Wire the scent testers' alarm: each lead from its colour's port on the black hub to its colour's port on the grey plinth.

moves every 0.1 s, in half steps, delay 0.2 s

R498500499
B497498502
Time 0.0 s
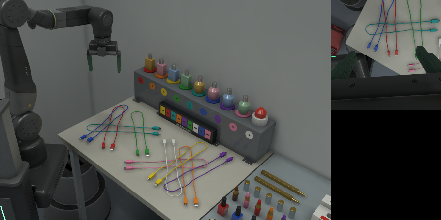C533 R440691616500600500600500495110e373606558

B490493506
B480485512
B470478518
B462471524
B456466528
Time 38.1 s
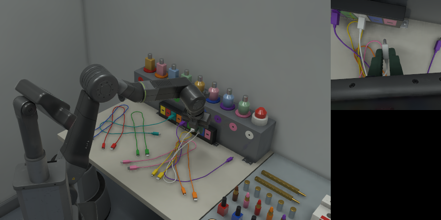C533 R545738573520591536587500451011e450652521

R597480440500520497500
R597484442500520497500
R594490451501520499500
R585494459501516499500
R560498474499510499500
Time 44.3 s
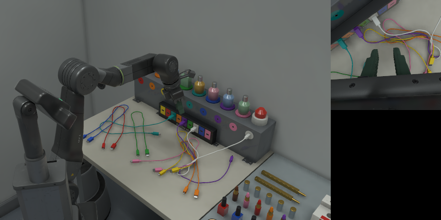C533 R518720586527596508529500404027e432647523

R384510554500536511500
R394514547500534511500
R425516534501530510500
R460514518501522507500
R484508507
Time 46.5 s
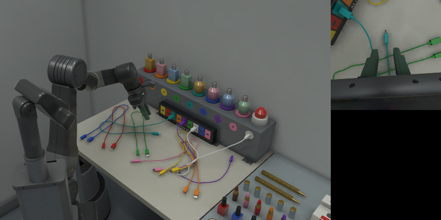C533 R488744602540592495489500401027e423649534

R517546495
R514532495
R510520496
R506514497
R501508499
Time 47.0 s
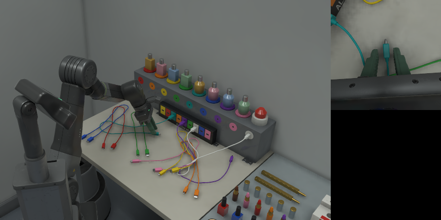C533 R495761601542591495489500401027e429654543

hold
hold
R499496499501500499473
hold
hold
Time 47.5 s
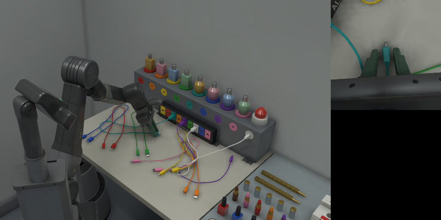C533 R496763601542591495489500401027e430654544

R499498499
hold
hold
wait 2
R493480498
R489454500
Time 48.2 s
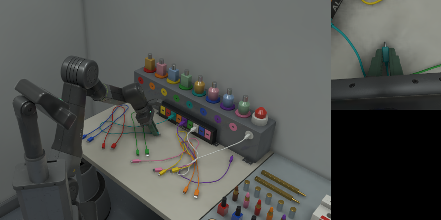C533 R496763601542591495489500401011e430654544

R482418501
R476392501500498500500
R480378499500488500500
R492382500500474500500
R515402502499458499500
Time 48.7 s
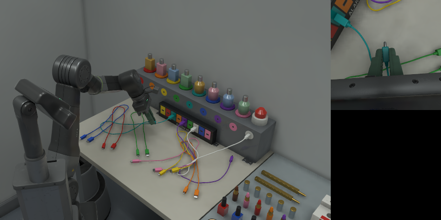C533 R492744601542591496490500400011e425650536

R540424501500444497500
R559452502500440497500
R571472505500438497500
R580496510500438497500
R587512511502440496500
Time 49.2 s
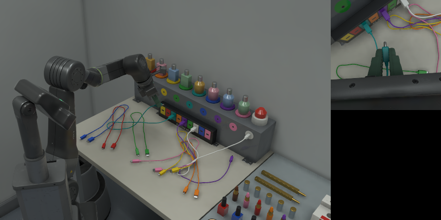C533 R501724602541590515534500406011e423645523

R587530517503450497500
R577542521501460499500
R552540520499478499500
R525528515499492499500
R507512507
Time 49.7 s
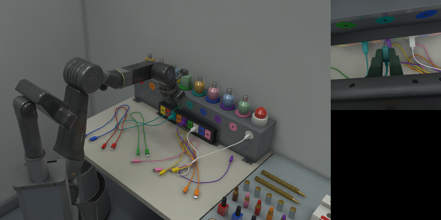C533 R523731607531589533572501430011e436650529

R501502501501500499500
hold
hold
R507498507501500499500
R514498515
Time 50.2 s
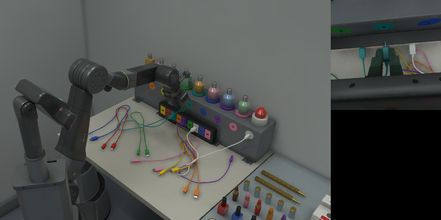C533 R525733608531589533573500431011e440652532

R516500518501500499500
R515498516
R512498513
R510498510
R508496509
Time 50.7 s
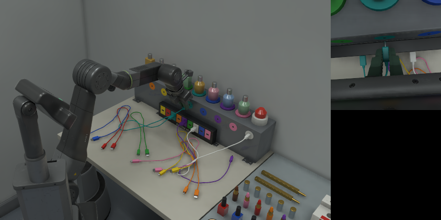C533 R529733612532589534573500431011e442654535

R510498510
R514498515
R515498516
R514498515
hold
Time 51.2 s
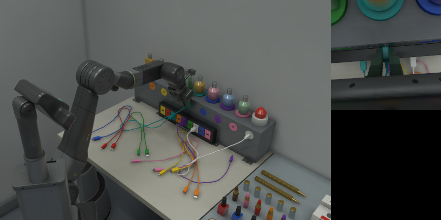C533 R531733615531589533573500431011e445656538

R505498506
R500498500
hold
R500498500
hold
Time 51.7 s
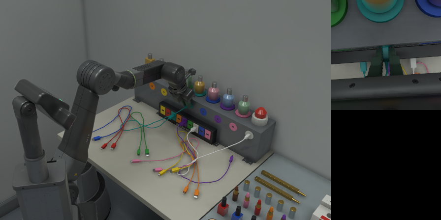C533 R532733615531589534573500431011e445656538

hold
R499498499500500500500
hold
hold
hold
R499498499500500500516
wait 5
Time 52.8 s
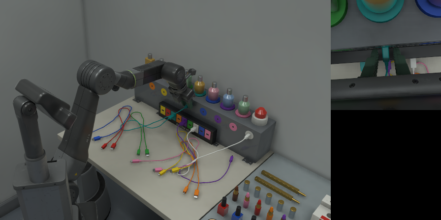C533 R532733615531589533573500432027e445656538

R494492497501500499500
R489478491
R477462478500506500500
R456450462499522501500
R441446451497538503500
R439458450494550505500
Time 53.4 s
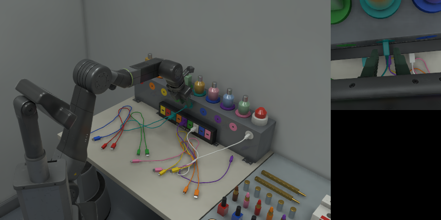C533 R528728612532589533570500429027e442654535

R445474456494556508500
R450484462497558508500
R452488463497560508500
R452492463497560508500
R453496464500558508500
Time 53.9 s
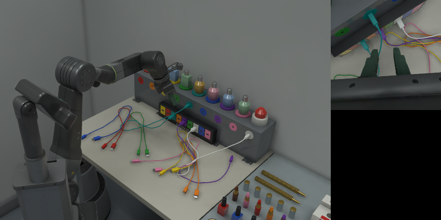C533 R514720601538592513530501405027e430648527

R454498466500558508500
R454500466500558508500
R457502469501558510500
R457504469503560509500
R459506470504560507500
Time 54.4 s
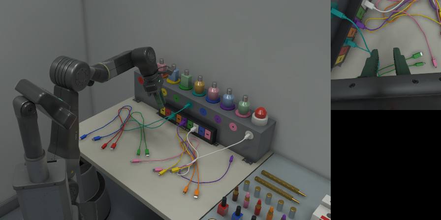C533 R502719592532594492476500403027e426646526

R459508470504558507500
R463508472505558509500
R464512473507558507500
R465514475505558506500
R467516476507558504500
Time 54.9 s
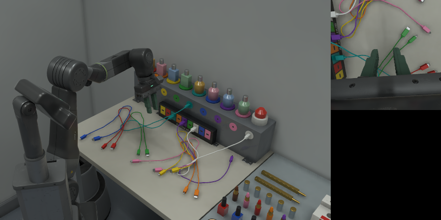C533 R492722584518597483429500429027e425646524

R471520481507558504500
R476520484507554504500
R486516491506540503500
R495510494503524500500
R497506497501510499500
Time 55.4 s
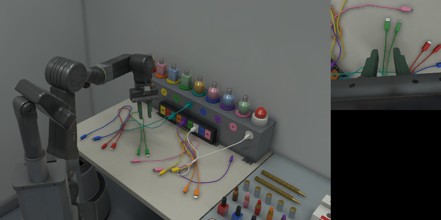C533 R485727579505598483404500473027e424645522

hold
hold
hold
R499508499493502498500
R500522494484504498500
R503552489475506496500
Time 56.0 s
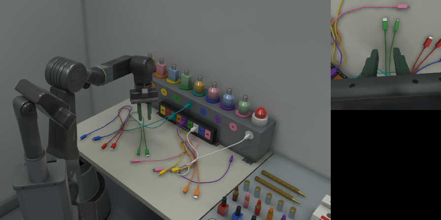C533 R484728579504599483402500480027e424645521

R506580480470508495500
R507598475477506496500
R505598470489504497500
R504582469496502498500
R504564475
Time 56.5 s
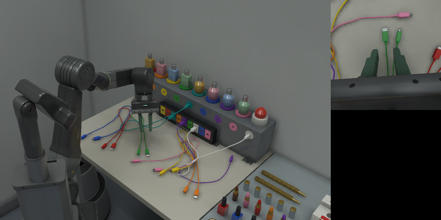C533 R486744576505593464401500485027e430649533

R502546482
R500532486
R499522487
R500516492
R499508496
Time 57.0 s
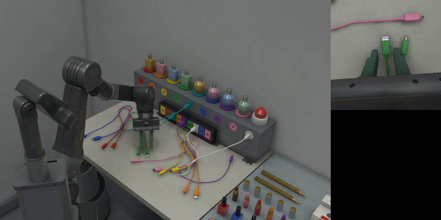C533 R487760570505592462401500486027e433652537

hold
hold
R499498499500500500473
hold
hold
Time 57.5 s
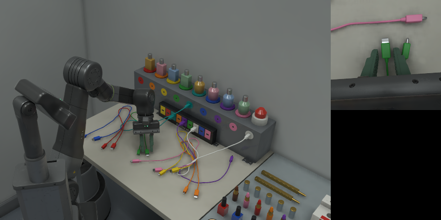C533 R487763569505592462401500486027e434652538

hold
hold
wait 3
R497480503
R498456507
R501420516
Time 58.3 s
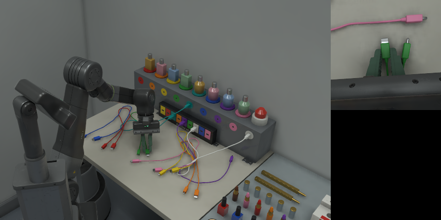C533 R487762569505592462401500486015e434652538

R508398523500496500500
R516396523500478500500
R523412522499458499500
R525434521499446499500
R524452516499442499500
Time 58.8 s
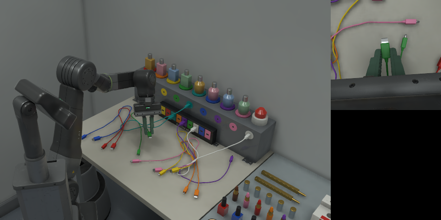C533 R490740574509593463403500475015e430649532

R524466514499440499500
R524474514499440499500
R524482514500440500500
R522486512500440500500
R524490511500440497500
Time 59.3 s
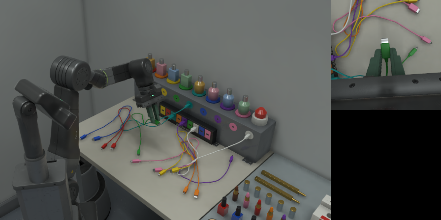C533 R496730579528592472430500429015e426647527

R524494511500440497500
R525498512501440499500
R525502512500440500500
R528504512500438500500
R526508514500438497500
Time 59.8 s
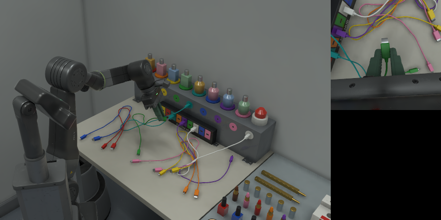C533 R503729582539592491478500402015e424645522

R528512512500440497500
R528516515501440499500
R531524515500440500500
R533530518500440500500
R536538521501440499500
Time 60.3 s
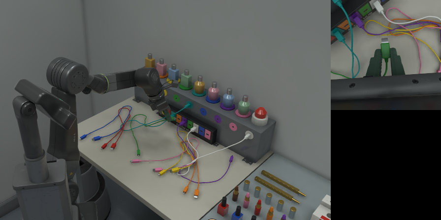C533 R511732586538591514533501406015e426644519

R539550527501442499500
R541564530500460497500
R540572531499478499500
R528558524
R514536515
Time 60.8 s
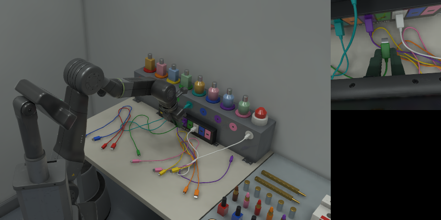C533 R522746593529591529571500430015e437649526

R504514507501500499500
hold
hold
hold
R505498506499500501500
R514498515
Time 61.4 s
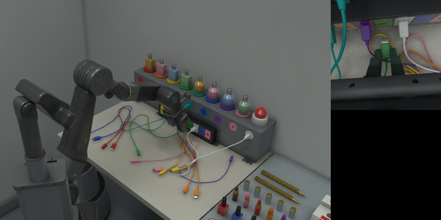C533 R525753596528591530573500431015e443653532

R516500518499500501500
R515498516
R512496513
R510498510
R510498510
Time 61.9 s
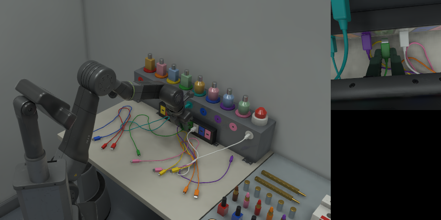C533 R529753600527592529573500431015e446655535

R511496512
R514498515
R516498518
R516498518
hold
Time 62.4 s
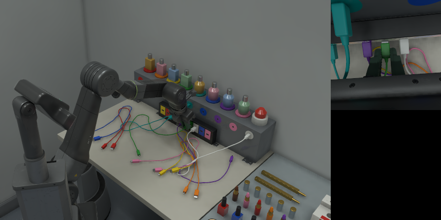C533 R531753602526592528573500431015e448657537

R505498506
R500498500
hold
R500498500
hold
